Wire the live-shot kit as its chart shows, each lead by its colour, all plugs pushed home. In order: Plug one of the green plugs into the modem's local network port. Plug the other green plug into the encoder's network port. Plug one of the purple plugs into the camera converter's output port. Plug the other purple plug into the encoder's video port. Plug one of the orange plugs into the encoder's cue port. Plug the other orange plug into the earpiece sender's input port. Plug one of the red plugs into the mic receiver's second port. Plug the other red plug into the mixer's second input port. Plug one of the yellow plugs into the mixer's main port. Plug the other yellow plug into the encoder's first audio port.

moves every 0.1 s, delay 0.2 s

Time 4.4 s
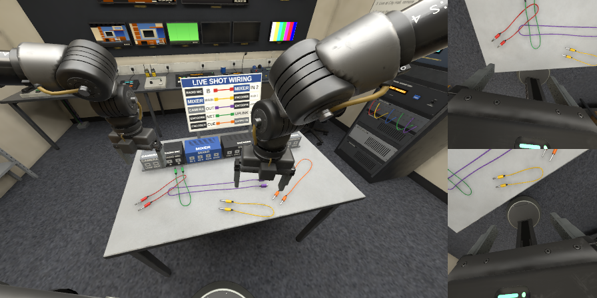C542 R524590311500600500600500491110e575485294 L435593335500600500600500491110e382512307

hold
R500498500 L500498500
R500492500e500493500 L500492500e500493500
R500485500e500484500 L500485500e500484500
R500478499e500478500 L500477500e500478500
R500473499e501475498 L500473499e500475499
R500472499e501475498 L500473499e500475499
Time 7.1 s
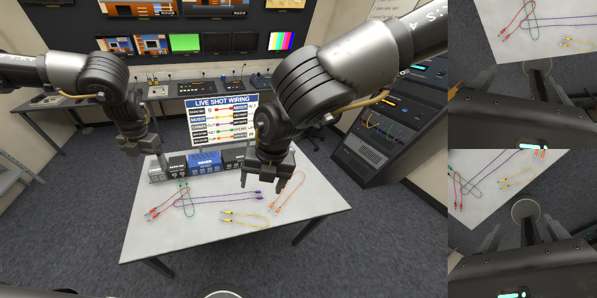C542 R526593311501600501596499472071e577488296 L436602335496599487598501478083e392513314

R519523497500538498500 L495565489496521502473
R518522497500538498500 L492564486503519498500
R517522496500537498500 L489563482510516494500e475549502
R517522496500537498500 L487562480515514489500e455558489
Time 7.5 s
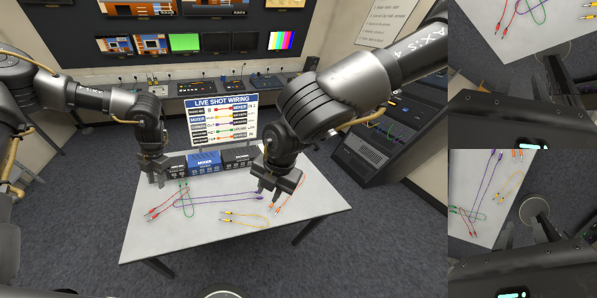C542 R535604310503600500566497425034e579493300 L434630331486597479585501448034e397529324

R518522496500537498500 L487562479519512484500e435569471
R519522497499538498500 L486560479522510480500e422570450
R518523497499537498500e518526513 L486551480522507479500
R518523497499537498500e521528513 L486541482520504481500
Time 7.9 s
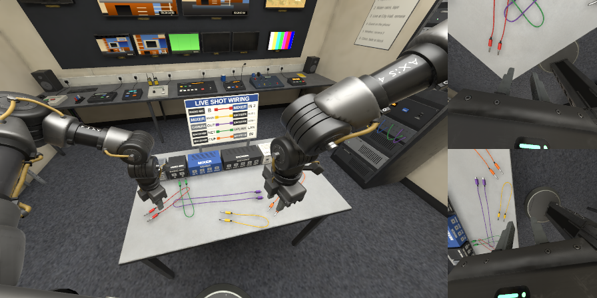C542 R541611309505600497526496404034e584500305 L430653324500600500576500434034e375554314

R519523497499537498500e526533512 L489530487516503485500
R520522498499537499500e528532508 L492518492512502490500
R521523498498538499500e529532505 L496508497507501494500
R521524498498538499500e532535503
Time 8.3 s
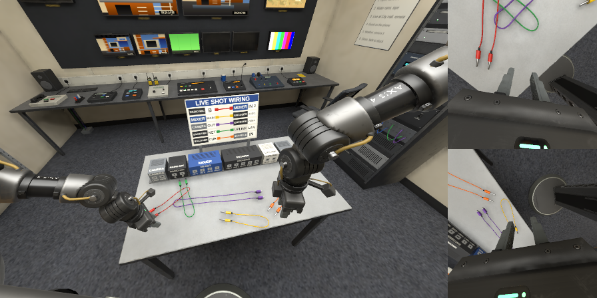C542 R549621308505600493474494404034e595513310 L426669318523595522571499429034e357569291

R519523498498537500500e534534499
R518523498498537500500e531529496
R519522497498537500500e533530492
R519522497499537500500e533534490
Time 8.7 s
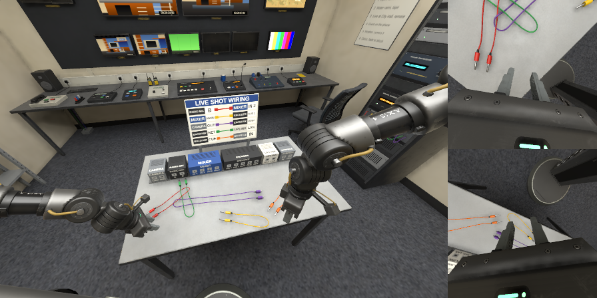C542 R556630307500599488429492431034e607526310 L425670317527593526570500429034e354569287

R519523496499537500500
R519523497498537501500
R519524498498537501500e533530481
R519523498499537501500e534532477
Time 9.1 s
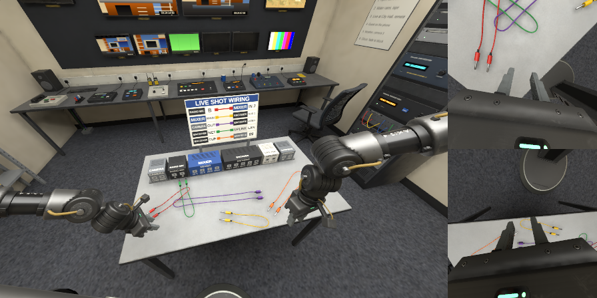C542 R564640306494599487403491476034e621539305 L425670317527593526570500429034e354570287

R519522497499537501500
R519522497499537502500
R518522497499537502500
R519523497500537502500
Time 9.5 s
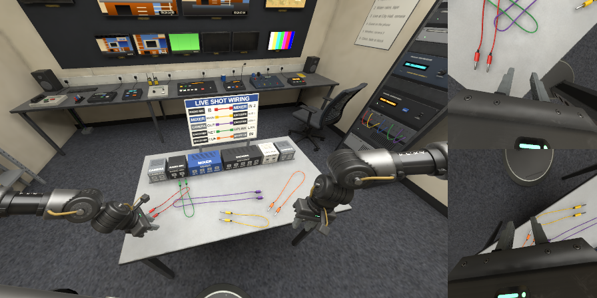C542 R572649305486599490405489528034e633550295 L425670317527593526570500429034e354569287

R518523498500537502500
R519523498500537502500e518517474
R519523497500537502500
R519522497501537501500
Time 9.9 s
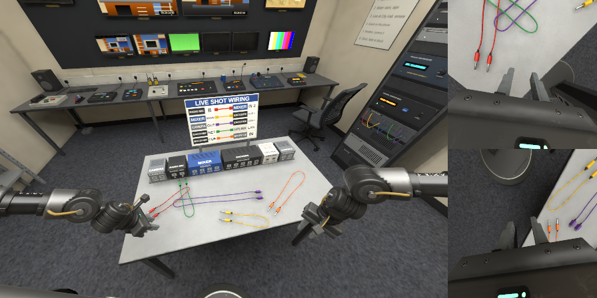C542 R579658304480598499432487572034e642558284 L425670317527593526570500429034e354569287

R517520497501533501500
R514517498501528501500
R510512499501520501500
R507508499501514501500
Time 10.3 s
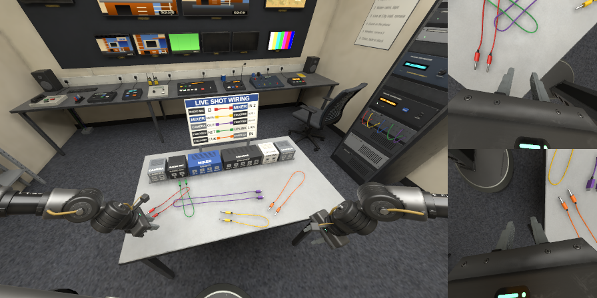C542 R586667303480598509474486596034e648564275 L425670317527593526570500429034e354569287

R503504500500507501500
R501501500
R500500500500500500500
R500500500
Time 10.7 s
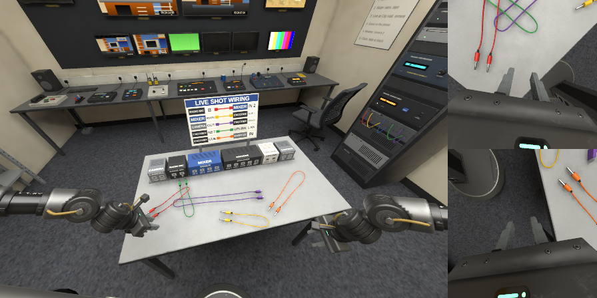C542 R589670303481597513492485599034e649566272 L425670317527593526570500429034e354569287

hold
B500500496
B500500485
B500500469
R501500499 L502500500 B500500454
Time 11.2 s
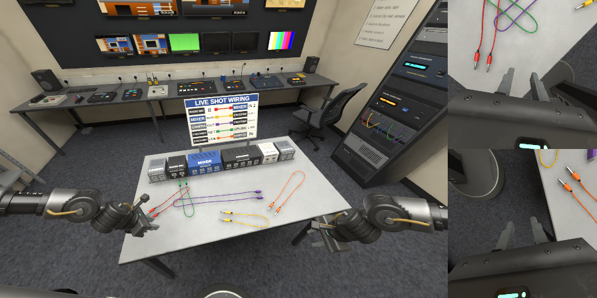C542 R589670303481597513491485599034e649566273 L425670317527593526570500429034e354569287

B500500442
R502500499 L502499501 B500500435
B500500432
R500500499 L500500500 B500500433
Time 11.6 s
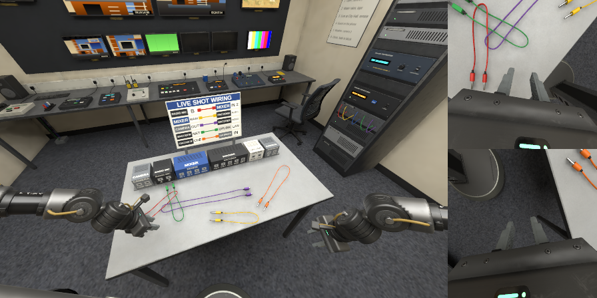C542 R589670303481597513491485599034e650566268 L425670317527593526570500429034e356569291

B500500439
B500500447
B500500459
B500500474
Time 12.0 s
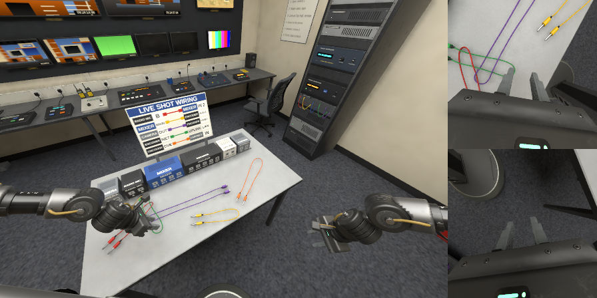C542 R589670303481597513491485599034e650566269 L425670317527593526570500429034e355569290

R499499501 L498500499 B501500490
R498499501 B508500500
B519500502
B531500501
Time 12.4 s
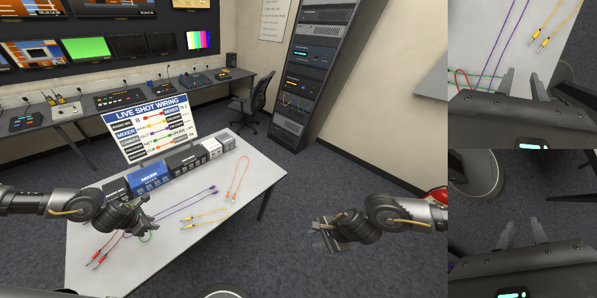C542 R589670303481597513491485598034e649566274 L424670317527593526570500429034e354569288

B542500500
B552500500
B558500500
B562500500
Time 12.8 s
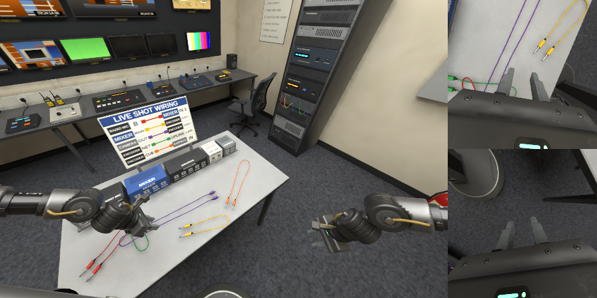C542 R589670303481597513491485598034e649566273 L425670317527593526570500429034e354569287

B563500500
B560500500
B557500500
B550500500
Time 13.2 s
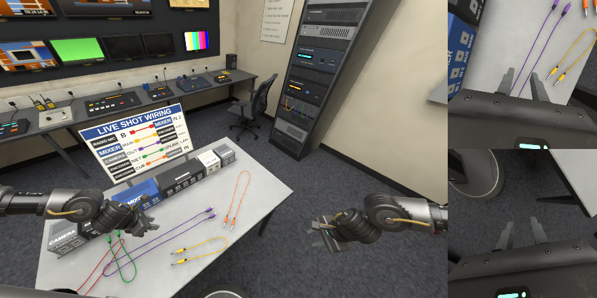C542 R589670303481597513491485599034e649566276 L425670317527593526570500429034e355569290

B541500500
B529500500
B517500500
B506500502
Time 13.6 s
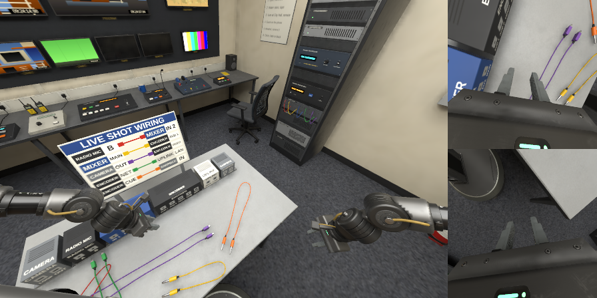C542 R589670302481597513491486599034e649566271 L425670316527593526570499429034e354569285

B500500509
B499500520
R499500500 L499500499 B500500533
B500500544
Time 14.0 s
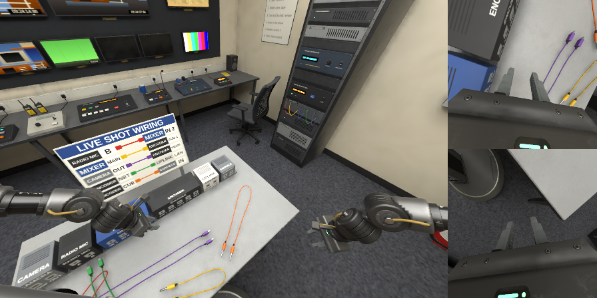C542 R589670303481597513491485598034e648566274 L425670317527593526570500429034e353569286

R498500503 L498501501 B500500553
L498500500500499500500 B500500561
L499499498 B500500568
B500500574
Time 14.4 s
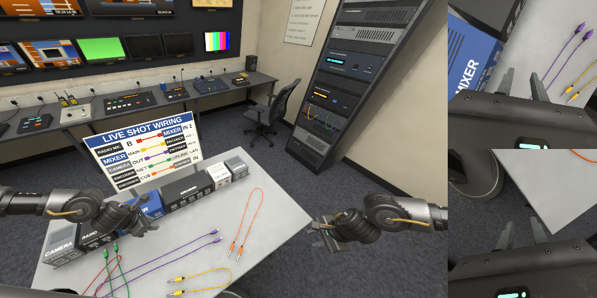C542 R589670303481597513491485599034e647566276 L424670316527593526571500429034e352569282

R500500500 B500500575
B500500576
B500500576
B500500574
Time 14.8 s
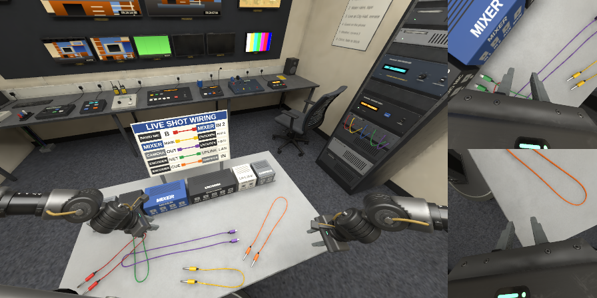C542 R589670303481597513491485599034e647566277 L424670317526593526571500430034e352569283

B500500567
B500500560
B500500553
B500500543
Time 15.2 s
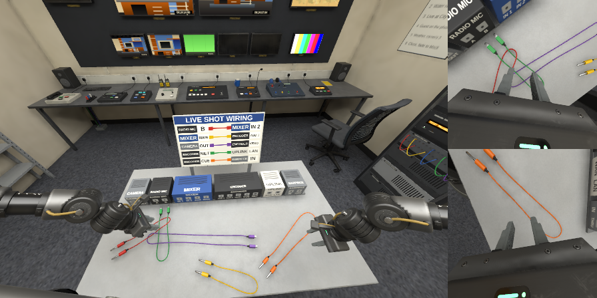C542 R589670303481597513491485599034e648566276 L424670317526593526571500430034e353569284

B500500532
R501500499 L501500500 B500500521
B500500509
L502500501
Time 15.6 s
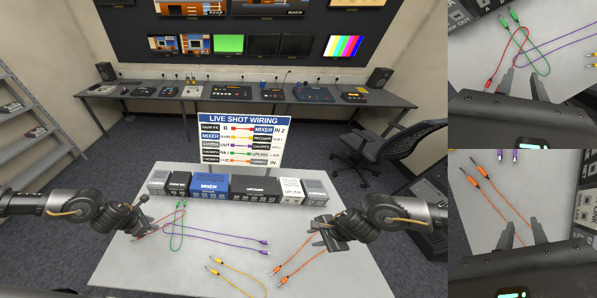C542 R589670303481597513491485599034e649566273 L424670317526593526571500430034e354569286

R501500499
hold
R500500500
hold
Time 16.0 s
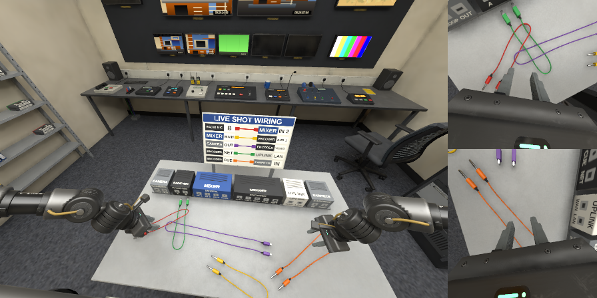C542 R589670303481597513491485599034e649566272 L425670317526593526571500430034e354569287

hold
hold
hold
L502500503499505501496
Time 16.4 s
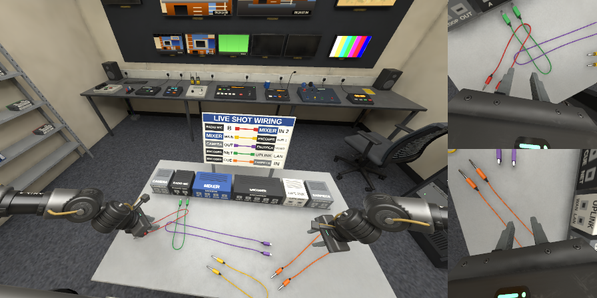C542 R589670303481597513491485599034e649566272 L425670317526593526571500430034e354569287

L504501506498512502500
L506503510498520503500
L509504514497526504500
L511504517497533506500
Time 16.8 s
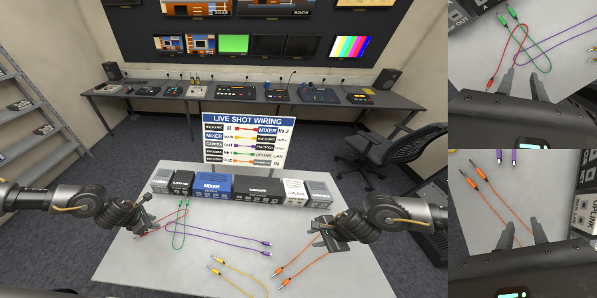C542 R589670303481597513491485598034e649566273 L426670319528594521560500420030e357569291

L512504519497537507500e530492540
L513504519498538508500
L512504520499538508500
L512505519500539508500
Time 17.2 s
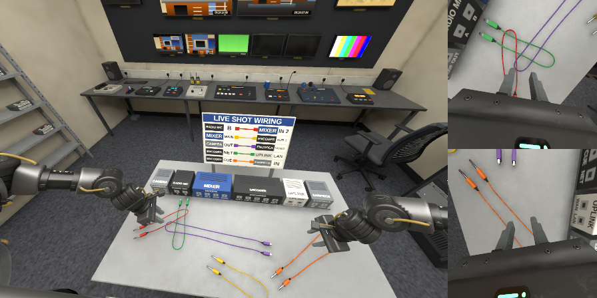C542 R589670303481597513491485599034e649566272 L431672327525597504515500401030e368567306

L512505520502538508500e537501530
L513505520503538508500e539502528
L513504519503539507500
L512504519504539507500
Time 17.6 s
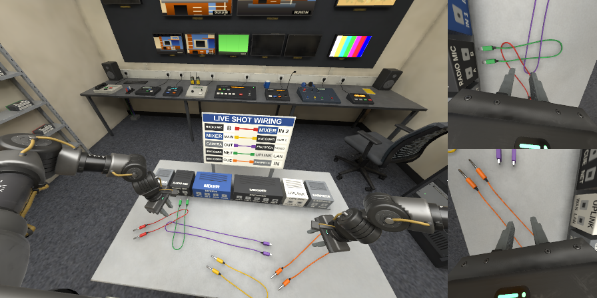C542 R589670303481597513491485599034e649566272 L436674336512599494455500410030e383567319

L512504520506539506500e532502517
L512505520507539505500e528505513
L513506519507539504500e526505511
L512507520507538504500e519507507
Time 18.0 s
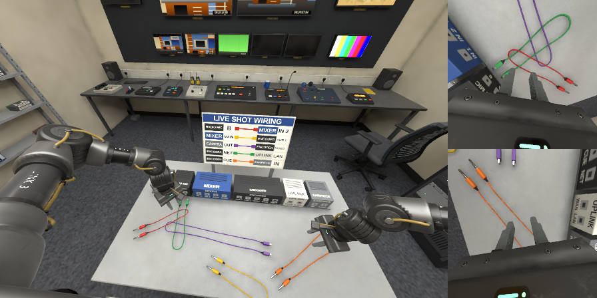C542 R589670303481597513491485599034e649566272 L440676342502600497419500442030e396567326

L512510519508538503500e516510505
L511517517507534501500e513511503
L509522514506527500500
L506523509504518500500e508518499
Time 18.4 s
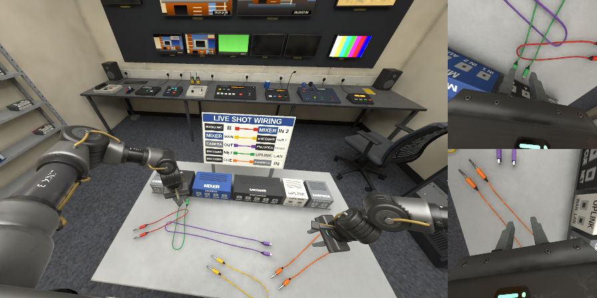C542 R589670303481597513491485599034e649566272 L446682351500600507400500495030e403570329

L502520504502509500500e502521496
L501512501e499516496
L500505500501501500500e498506498
hold
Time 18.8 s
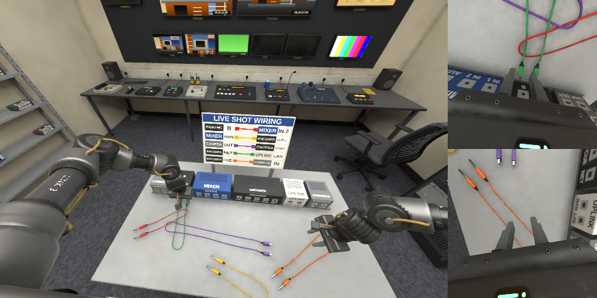C542 R589670303481597513491485599034e649566272 L447688353500600510400500507030e405577328

hold
hold
L500504507
L501508514500499499500
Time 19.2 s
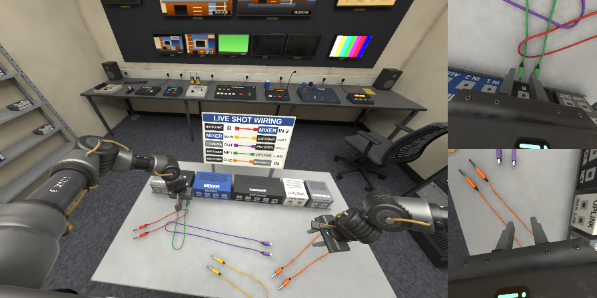C542 R589670303481597513491485598034e649566272 L447688353500599511400500507030e405577328

L502514518
L502517517
L501518511501500500500
L500516505
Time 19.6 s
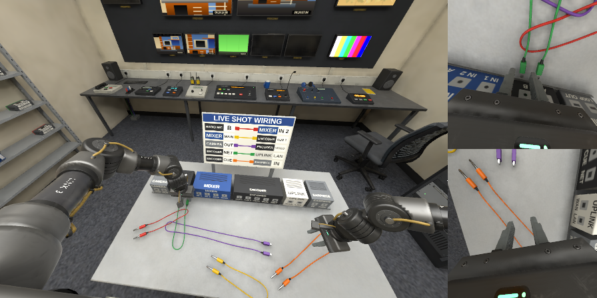C542 R589670303481597513491485599034e649566272 L448693359501599510400500507030e410581328

L500512501
L500507500
hold
hold
